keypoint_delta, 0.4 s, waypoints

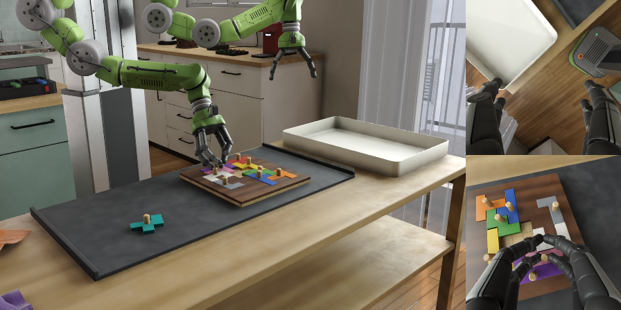R -48 427 1206, 27 82 -51, -89 1 -45, 0, tips 18 -6 146, 18 7 146, -18 15 147, -18 -10 148. L 205 268 1656, 3 99 -12, -100 4 6, 126, tips 18 74 147, 18 -74 147, -18 -74 147, -18 74 147. Base. Camera 484, -1 32 95, 100 2 0

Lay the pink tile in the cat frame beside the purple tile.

R500501499517500510482501492t500485500i500515500m500507499r500489499 L499500500 B500500500
